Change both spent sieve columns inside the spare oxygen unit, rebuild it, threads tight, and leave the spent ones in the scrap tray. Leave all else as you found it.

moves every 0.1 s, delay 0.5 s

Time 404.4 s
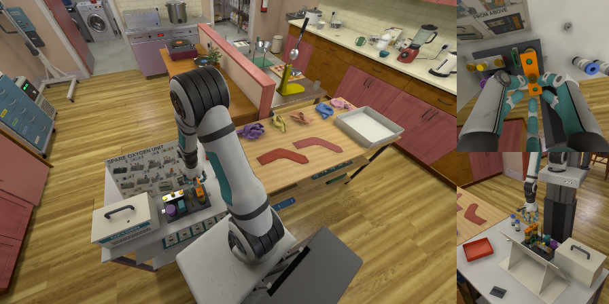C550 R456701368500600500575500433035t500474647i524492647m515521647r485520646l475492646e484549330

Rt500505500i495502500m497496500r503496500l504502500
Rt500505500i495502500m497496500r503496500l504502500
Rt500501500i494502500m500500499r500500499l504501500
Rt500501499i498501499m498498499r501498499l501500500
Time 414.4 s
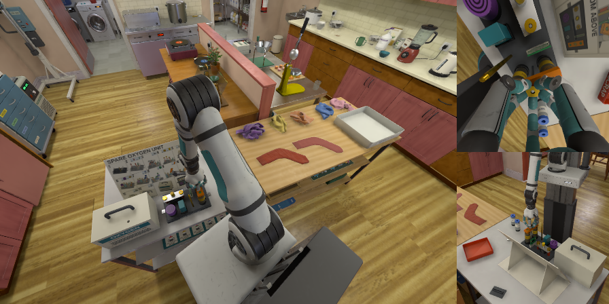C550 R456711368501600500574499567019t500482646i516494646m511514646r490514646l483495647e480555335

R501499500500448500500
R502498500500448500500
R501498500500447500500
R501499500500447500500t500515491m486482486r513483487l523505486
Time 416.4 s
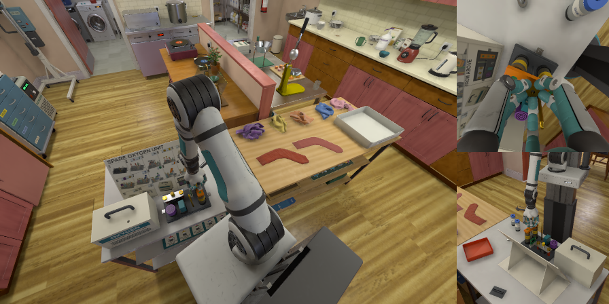C550 R456711368500600500500500400019t500482646i517495646m510515646r490514646l483495647e480555335

R501498499500502500500t500499500i500500499m500500499r500500499l500500499
R502498499500503500500t500498499i502499499m501501499r499501499l498499499
R502497500500519500500t500496499i503499499m501502499r498502499l497499500
R501498500500539500500t500498500i502499500
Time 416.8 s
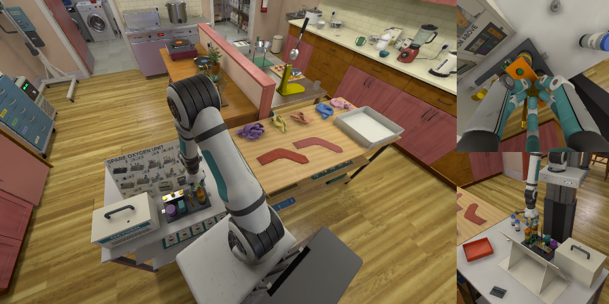C550 R456711368500600500540500408022t500481646i518494646m511516647r489515647l482494647e480555335

R501499499500549501500m501502500r499502500l497499500
R501500499500552501500t500499501i501499501m501501501
R502499500500552500500
R501499500500552500500
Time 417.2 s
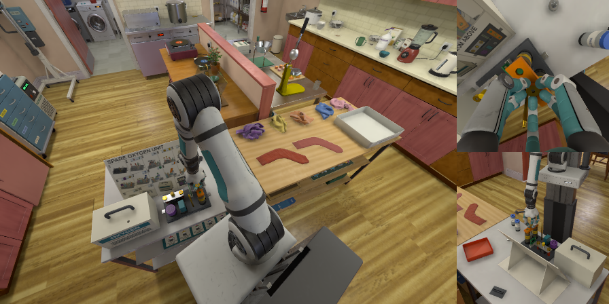C550 R456710368501600500534500406025t500479646i520494645m512517646r488516646l480494646e481554335

R501499500500552500500m501500500r499501501
R501499499500552500500i501500500
R501499499500552500500
R501499500500552500500
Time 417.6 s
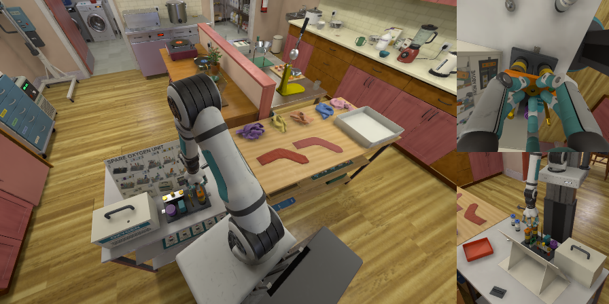C550 R456710368500600500462500408030t500477646i522493646m513519646r487518646l477493646e481554335

R501500500500552500500
R502500500500552500500
R502499500500552500500
R501499500500552500500
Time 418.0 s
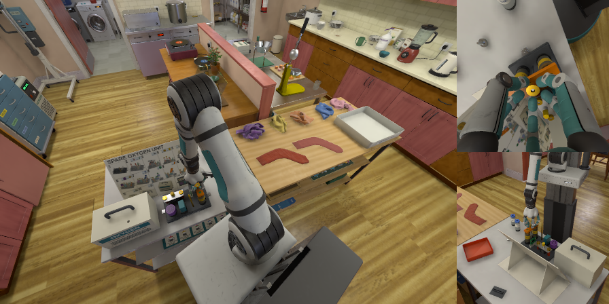C550 R456710368500600500407500462031t500477647i522493646m514519647r486519647l477493646e481554334

R501499499500552500500
R501499499500552500500
R501499500500552501500
R501499500501552501500
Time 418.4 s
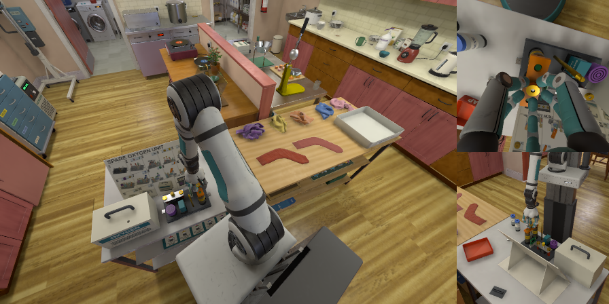C550 R456710368500600500408500539031t500476647i523493646m514519647r486519647l477493646e481554334

R502499500500552500500
R501499499500552500500
R501500500500552500500
R501500500500552500500
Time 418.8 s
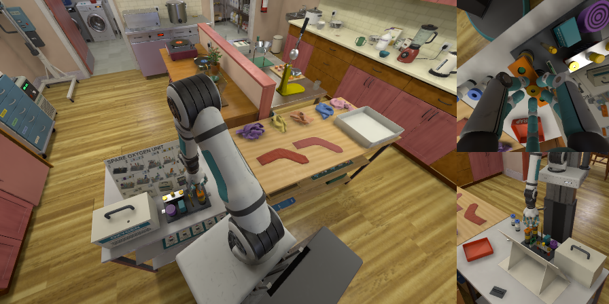C550 R456710368500600500463500593031t500476647i523493646m514519647r486519647l477493646e481554334

R502500500500552500500
R501500499500552500500
R501500499500552500500
R501500500501552500500
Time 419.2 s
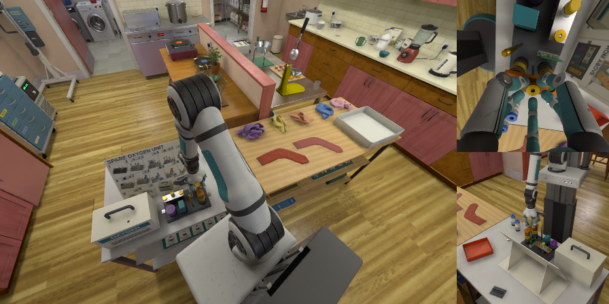C550 R456710368500600500540500592031t500476647i523493646m514519647r486519647l477493646e481554334

R502500500501552500500
R502500499500552500500
R501500499500552500500
R501499500500543500500t500503500i498501500m498497500r502497500l503501500
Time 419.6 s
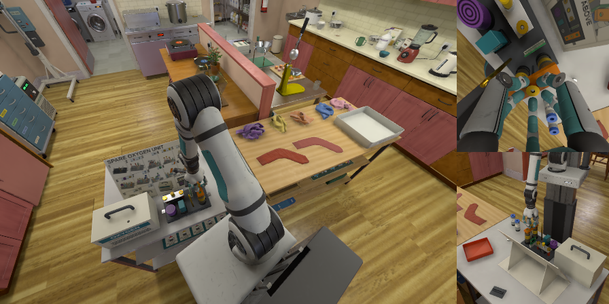C550 R456711368500600500593500536031t500476647i523493646m514519647r486519647l477493646e481555335

R501499500500523500500t500505500i496501500m497496500r503496500l504501500
Rt500505500m497496500r503496500l504501500
Rt500505500i496501500m497496500r503496500l505501500
Rt500500499i496501500m497496500r503495500l505501500
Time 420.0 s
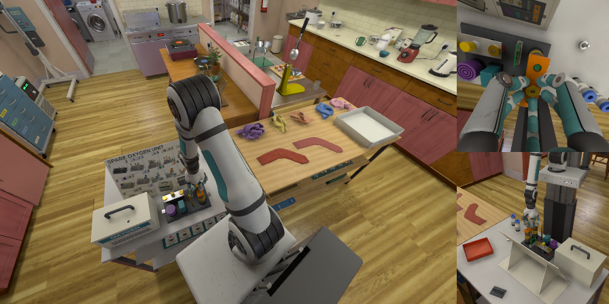C550 R456711368500600500591499459031t500476647i523493646m514519647r486519647l477493646e480555335

Rt500500499i496501500m500500499r501500499l501500500
Rt500505498i497501498m497496497r503496497l504502498
R501500500500490501500t500512496i489504494m492489493r508489493l512505493
R501500500500469501500t500516492i482506488m487482488r513482488l520507488
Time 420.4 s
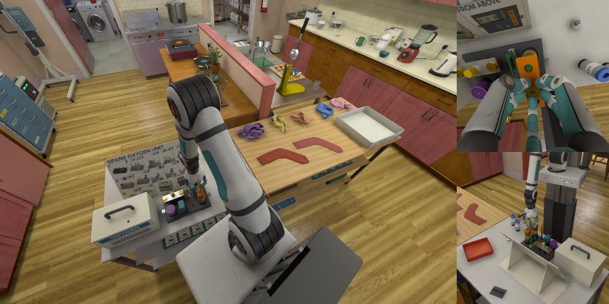C550 R456711368501600500575499434023t500481647i519494646m512516647r488516647l480494647e480555335

R501499499500454500500t500517490i479507486m486480485r515480485l522507485
R501499499500448500500i480507487l522506486
R501499500500448500500m487480486r514481486
R502499500500448500500t500516491l521506487
R501499500500447500500
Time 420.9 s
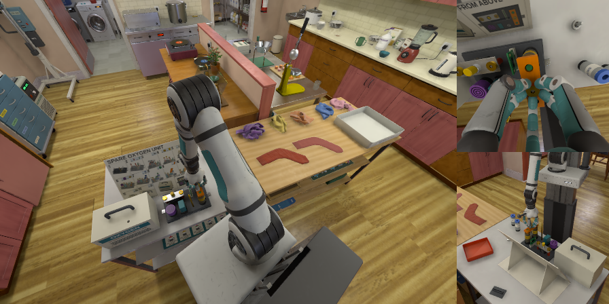C550 R456711368500600500579500438021t500482647i517494646m511515647r489515647l482494647e480555335

R501499500500447500500
R501499500500448501500
R501499500500448501500
R501499500500447500500
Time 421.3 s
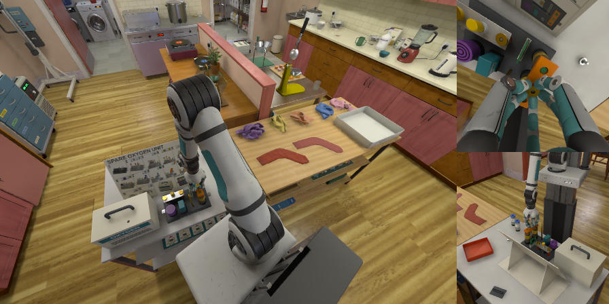C550 R456711368500600500600500508019t500483646i517494646m510515646r490514647l483495646e480555335

R501499500500447500500
R501499500500448500500
R501499500500448500500
R501499500500447500500
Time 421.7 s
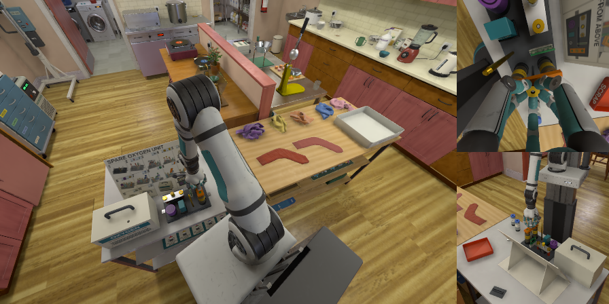C550 R456711368500600500564500577019t500483647i517494646m510515646r490514647l483495646e480555335

R501499500500447500500r513480486
R501499500500448500500
R501499500500448500500
R501499500500447500500
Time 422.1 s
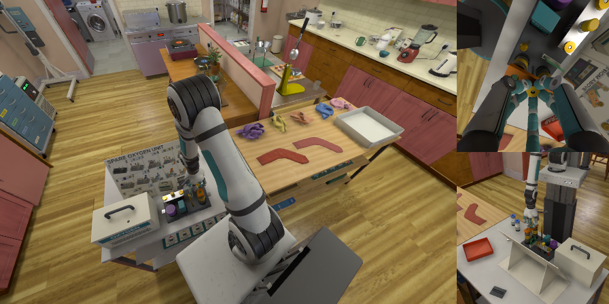C550 R456711368500600500490500600019t500483647i517494646m510515646r490514647l483495646e480555335

R501499500500447500500
R501499500500448500500
R501499500500448500500
R501499500500447500500
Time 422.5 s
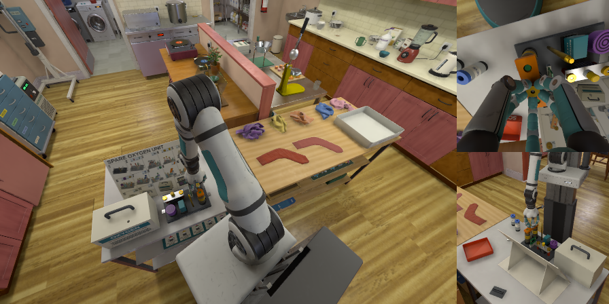C550 R456711368500600500422500562019t500483647i517494646m510515646r490514647l483495646e480555335

R501499500500447500500
R501499500500448500500
R501499499500448500500i481508487m488480486l521505487
R501499499500447500500
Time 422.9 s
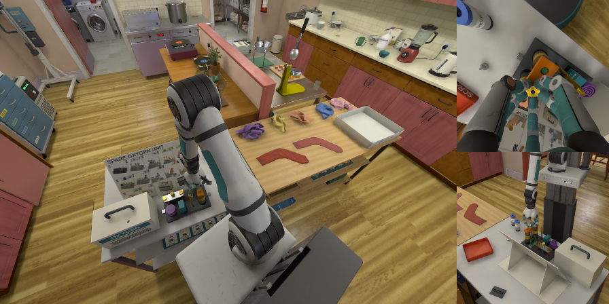C550 R456711368500600500401500488019t500483647i517494646m510515646r490514647l483495646e480555335

R501499500500447500500
R501499500500448500500
R501499500500451500500t500513493i485506491m491484490r510485490l516505491
R501499500500470501500t500504498i495502497m497494497r504495497l506502497
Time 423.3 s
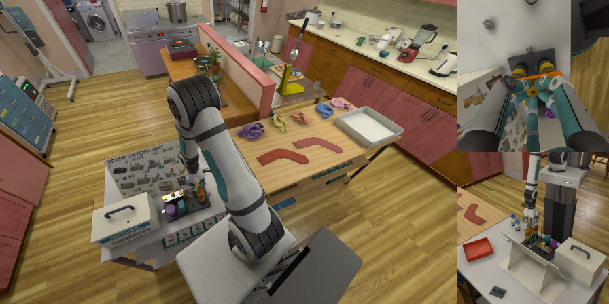C550 R456711368500600500439500421019t500483647i517494646m510515646r490514647l483495646e480555335

Rt500499500i501500500m500501500r499500500l499500500
R501499500500500500500
R501498499t500499500m500500499r500500499
R501498499500502500500i500500499m500500499r500500499l500500499
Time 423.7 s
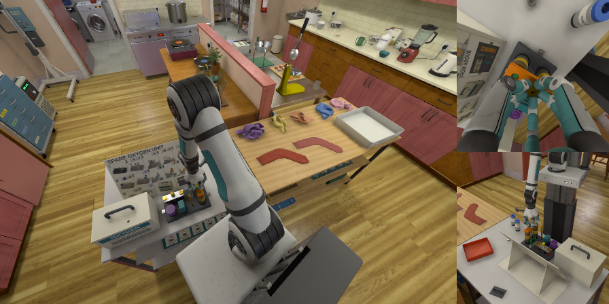C550 R456711368501600500514500401019t500483647i517495646m510515646r490514647l483494646e480555335

R502497500500506500500t500497499i502499499m501502499r499502499l498499499
R502497500500523500500t500496499i504499499m503503499r497503499l496498499
R501498499501541500500m502503500r498503500
R501499499501550500500i502499501l498499501
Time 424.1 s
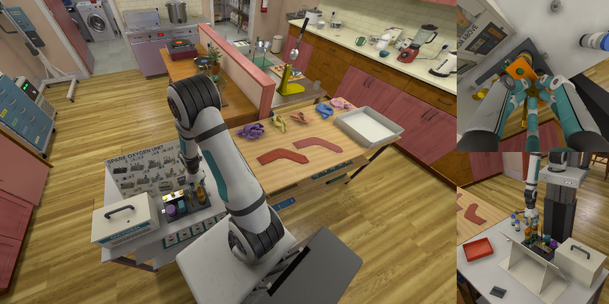C550 R456711368500600500539500408023t500481647i519494646m511516647r488516647l481494647e480555335

R501500500500552500500i500500501
R501500500500552501500i500500501
R501499500500552500500m501500500
R502499500500552500500
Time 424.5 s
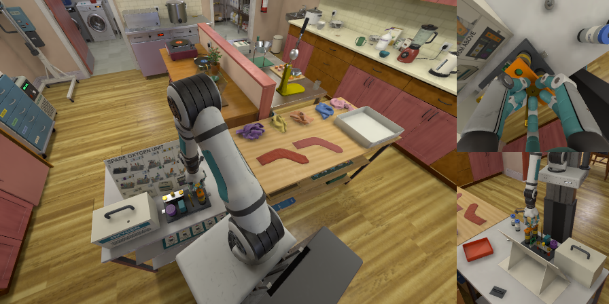C550 R456710368500600500524500403027t500478646i520493645m512518646r487517646l480493645e481554334

R501499500500552500500
R501499499500552500500
R501499499500552500500
R501499500500552500500
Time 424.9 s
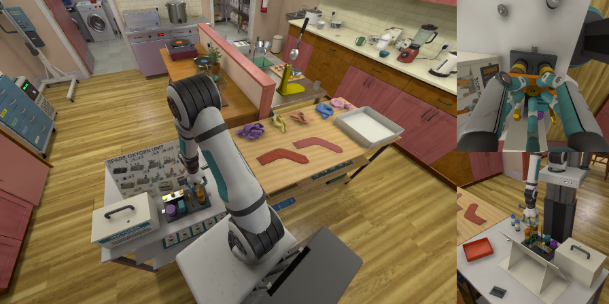C550 R456710368500600500450500414031t500476646i522493646m513520646r486519646l477492646e481554334

R501499500500552500500
R502500500500552500500
R502500500501552500500
R501499500501552500500
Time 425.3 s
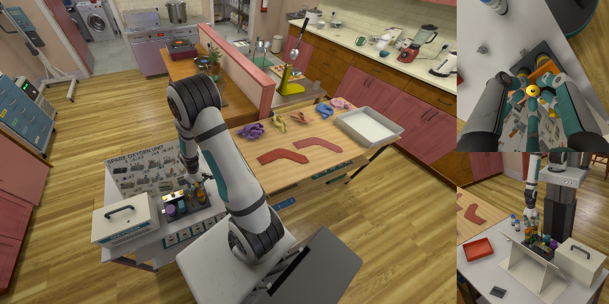C550 R456710368500600500403500475032t500476646i523493646m514520646r486519646l477492646e481554334

R501499499500552501500
R501499499500552501500
R501499500500552500500
R501499500500552500500
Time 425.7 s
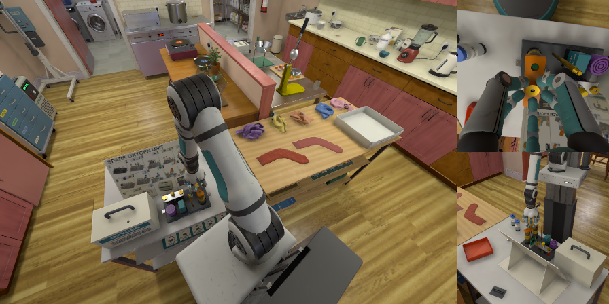C550 R456710368501600500414501551032t500476646i523493646m514520646r486519646l478492646e481554334

R501500500500552500500
R502500499500552500500
R502500499500552500500
R501500500501552500500
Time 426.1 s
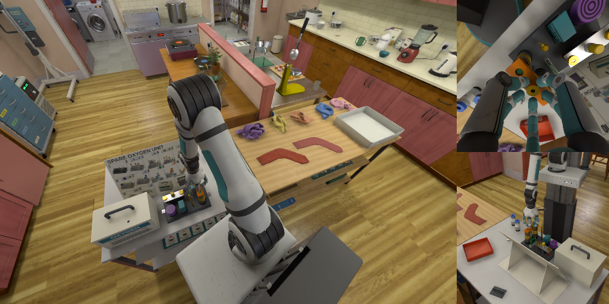C550 R456710368500600500476500597032t500476646i523493646m514520646r486519646l478492646e481554334

R501500500501552500500
R501500500500552501500
R501500500500552501500
R501500499500551500500l500501500
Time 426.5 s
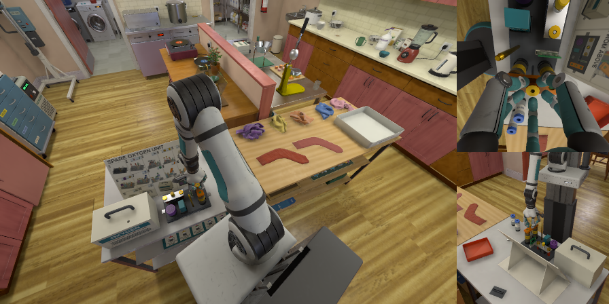C550 R456710368501600500552500585032t500476646i523493646m514520646r486519646l478492646e481554334

R501499499500537500500t500503500i496501500m498497500r502497500l504502500
R502499500500517500500t500504500r503496500
R502499500t500504500i495501500m497497500r503496500l505502500
Rt500504500i495502500m497496500r503496500l505502500
